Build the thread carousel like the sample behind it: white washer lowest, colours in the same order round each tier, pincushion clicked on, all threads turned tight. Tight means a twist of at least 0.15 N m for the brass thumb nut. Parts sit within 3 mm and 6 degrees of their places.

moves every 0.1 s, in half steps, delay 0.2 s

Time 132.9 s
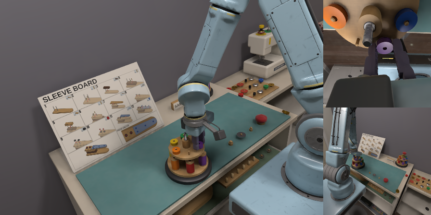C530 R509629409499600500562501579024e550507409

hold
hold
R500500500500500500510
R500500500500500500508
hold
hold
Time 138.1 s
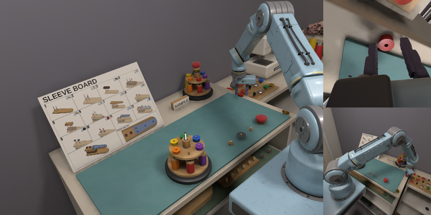C530 R573654535499600501596501473025e585551473

hold
hold
hold
R501488497
R499462492
R486444467
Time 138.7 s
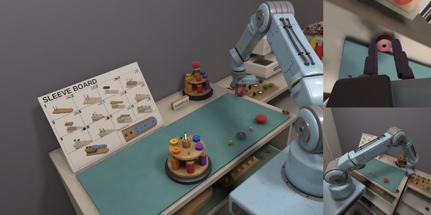C530 R573653535499600501596501473023e585550472

R477446436
R470450417
R464454409
R460458406
R460460404e483436438
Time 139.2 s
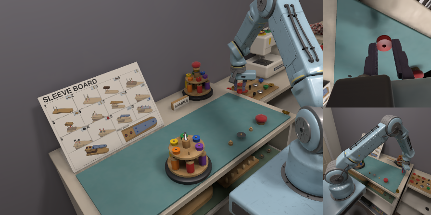C530 R567639518500600501596501473023e581532460

R457460403e482440436
R455462404e478446433
R454464406499500498500e478452433
R455466408e478456433
R452466407e480458432
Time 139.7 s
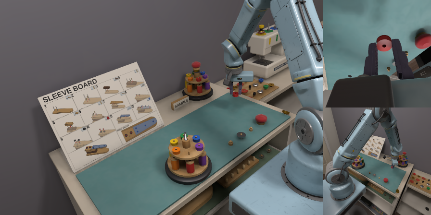C530 R555629492500600501596500473023e575516442

R450466406
R450468406
R448470407
R447470410
R444470408
